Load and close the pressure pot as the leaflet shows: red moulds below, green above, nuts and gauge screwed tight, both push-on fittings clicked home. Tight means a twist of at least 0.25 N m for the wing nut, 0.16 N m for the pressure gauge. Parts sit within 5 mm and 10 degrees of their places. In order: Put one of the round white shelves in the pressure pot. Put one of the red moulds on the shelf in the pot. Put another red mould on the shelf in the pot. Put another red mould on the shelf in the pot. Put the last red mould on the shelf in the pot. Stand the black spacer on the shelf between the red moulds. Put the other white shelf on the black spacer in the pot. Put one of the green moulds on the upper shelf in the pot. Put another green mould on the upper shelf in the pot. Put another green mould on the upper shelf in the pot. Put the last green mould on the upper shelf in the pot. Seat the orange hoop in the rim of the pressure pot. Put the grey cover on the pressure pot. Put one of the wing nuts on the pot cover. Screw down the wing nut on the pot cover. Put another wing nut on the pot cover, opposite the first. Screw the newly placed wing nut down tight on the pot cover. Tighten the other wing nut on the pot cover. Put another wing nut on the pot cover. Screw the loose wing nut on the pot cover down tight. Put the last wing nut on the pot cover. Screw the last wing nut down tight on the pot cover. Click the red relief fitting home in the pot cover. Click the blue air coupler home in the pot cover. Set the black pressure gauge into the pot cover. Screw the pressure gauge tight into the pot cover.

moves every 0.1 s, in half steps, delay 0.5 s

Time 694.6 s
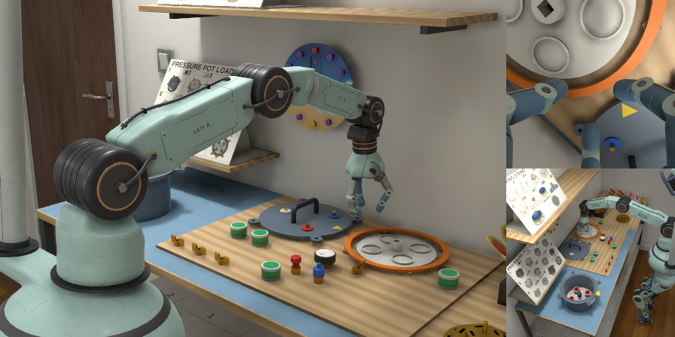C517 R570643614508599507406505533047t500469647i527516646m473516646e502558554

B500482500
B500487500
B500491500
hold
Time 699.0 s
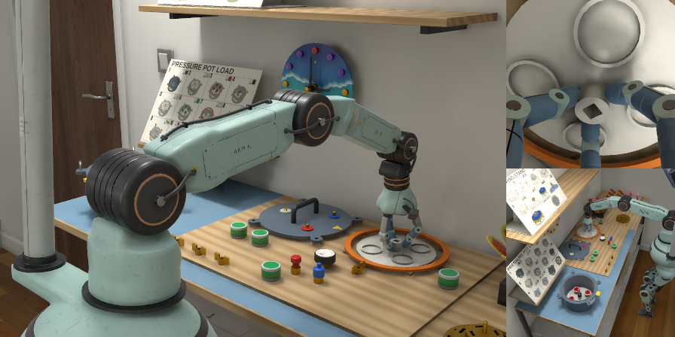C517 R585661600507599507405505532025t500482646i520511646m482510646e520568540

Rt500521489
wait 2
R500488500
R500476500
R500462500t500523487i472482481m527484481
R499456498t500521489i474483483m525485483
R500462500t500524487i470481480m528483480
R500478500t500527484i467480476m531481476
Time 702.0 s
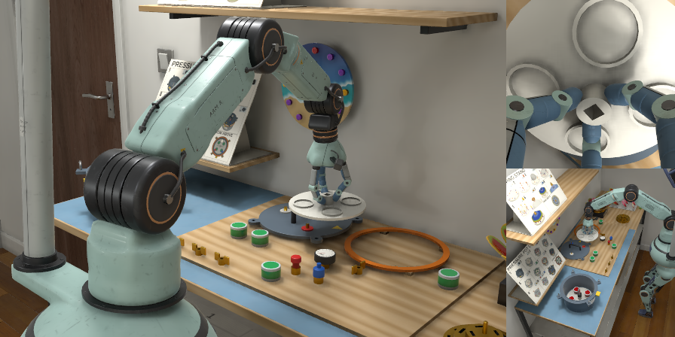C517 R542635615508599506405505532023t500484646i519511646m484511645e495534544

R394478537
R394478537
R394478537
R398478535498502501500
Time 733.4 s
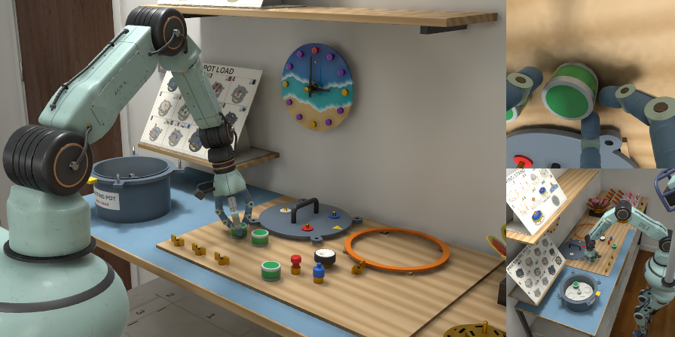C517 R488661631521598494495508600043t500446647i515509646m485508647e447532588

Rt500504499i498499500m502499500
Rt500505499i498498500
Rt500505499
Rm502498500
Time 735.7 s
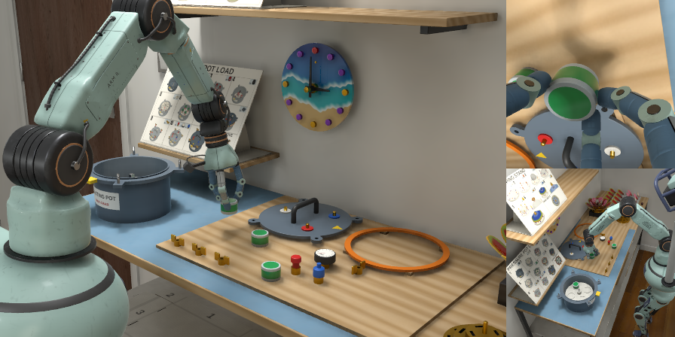C517 R480643635518598491513507599034t500454647i512508648m488507648e440522583

R424478541501538502500
R424478541501538502500
R420478541498538501500
R416480543498538501500
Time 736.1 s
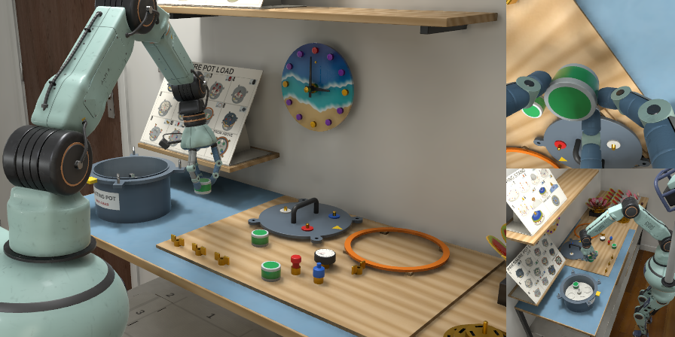C517 R464633643514598487540506591034t500454647i512508648m488507648e431520585

R415482546498536501500
R412488548497536499500
R410500549497536499500
R421524543498532501500
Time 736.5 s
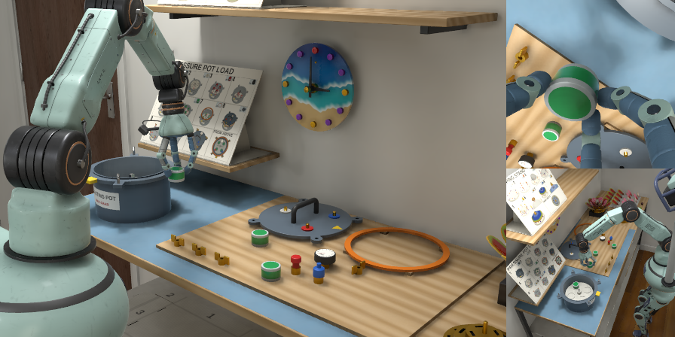C517 R447628652509598484564507576034t500454647i512508648m488507648e425521589

R440544532498524501500
R468544516500514500500
R490534506500506500500
R500518500500502500500
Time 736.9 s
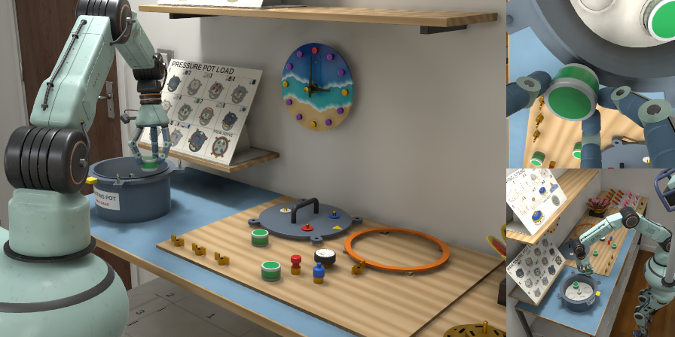C517 R428624662504598480583508555034t500454647i512508648m488507648e417527596

hold
hold
hold
R500520500
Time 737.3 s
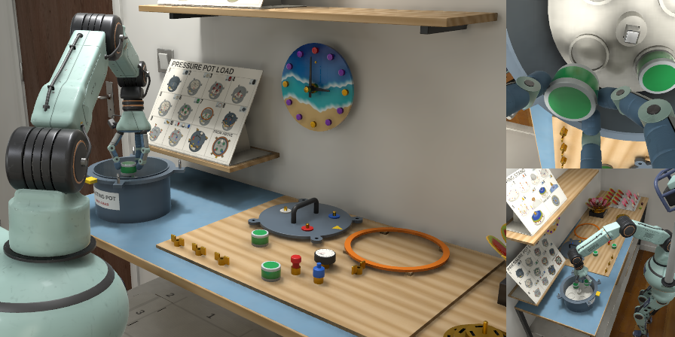C517 R414631669501597478592508539034t500454647i512508648m488507648e412536602

R500540500502500499500
R500546500
R500542500
R500534500501498502500
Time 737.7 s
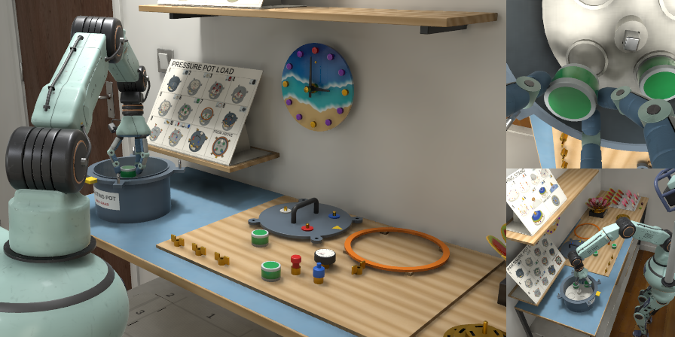C517 R414634669501597478592508538034t500454647i512508648m488507648e412537603

R500522500
R500510500
hold
hold
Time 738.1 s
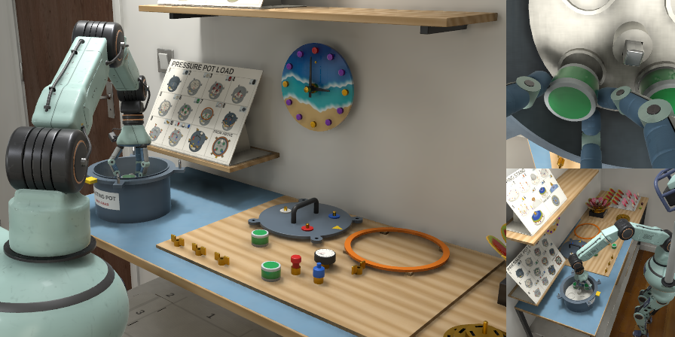C517 R414641669501598478592508538034t500454647i512508648m488507648e412540605

Rt500492500i502501500m498501500
Rt500491500
Rt500491500
Rt500495500i502501500m498501500
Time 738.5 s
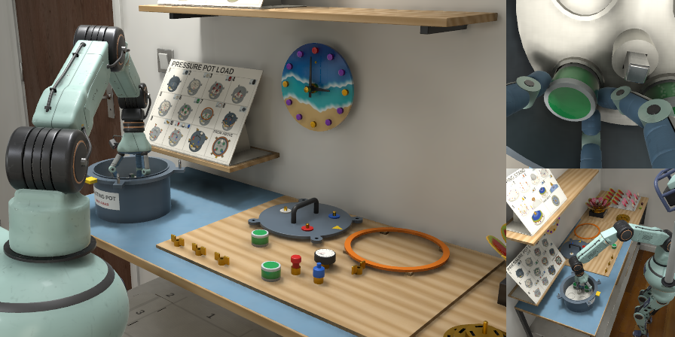C517 R414646669500598479592508539034t500454647i512508648m488507648e412542606

Rt500499500m498501500
Rt500501500m498501500
Rt500502500
Ri501500499m499500499
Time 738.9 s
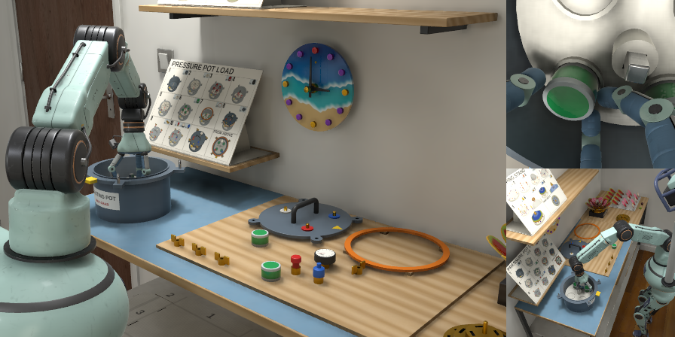C517 R414646669500598479592508539040t500447647i513508648m487508648e412542606

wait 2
Rm500500499
hold
R500496500
R500478500
R502456499
R514432492
R533422481
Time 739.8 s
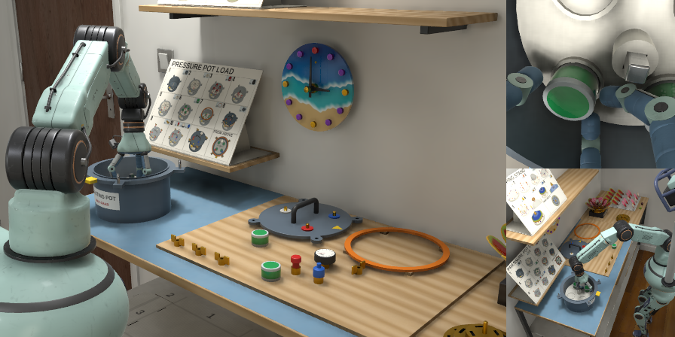C517 R414646669500598479592508539044t500446647i515509647m485509647e412542606

R560438464499502498500
R583468451
R593488445
R595500444
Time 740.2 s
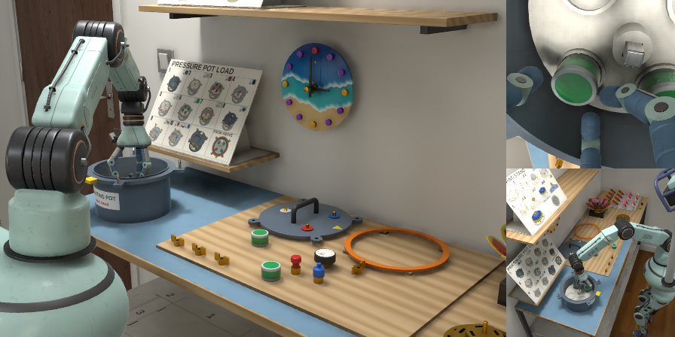C517 R415639669500598479592508539044t500446647i515509647m485509646e412540605

R594508447
R596512446
R595514444500502500500
R593516445
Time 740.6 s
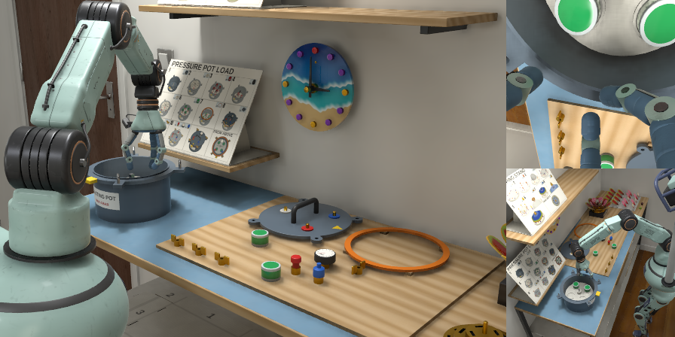C517 R429628660501598479592507538044t500446647i515509647m485509646e418529597

R595514444
R593514445
R594514447499502498500
R593516445
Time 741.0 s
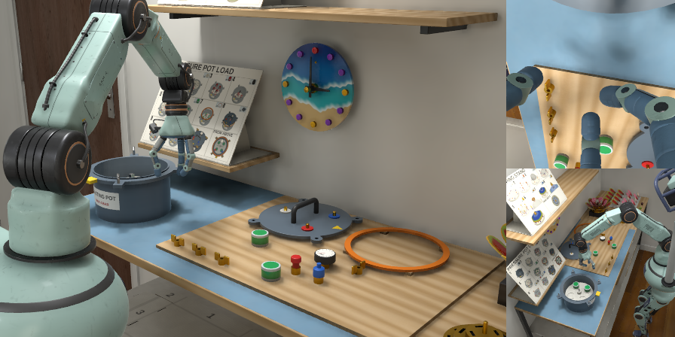C517 R450630648500598479592508538044t500446647i515509647m485509646e427524590

R593518445
R593520445
R592526448
R590536449
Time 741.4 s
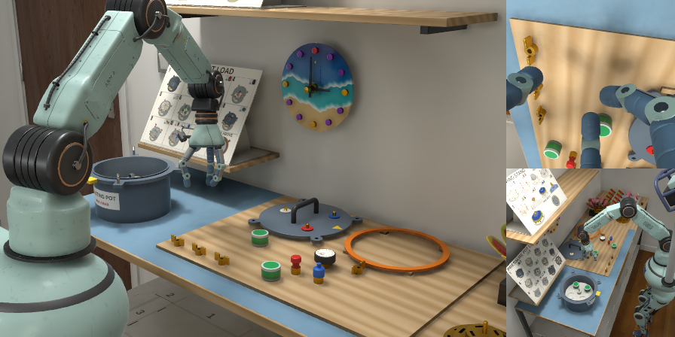C517 R470633636500598479593508537044t500446647i515509647m485509646e437522585

R578548456
R562556463
R537548479499502498500
R514534492
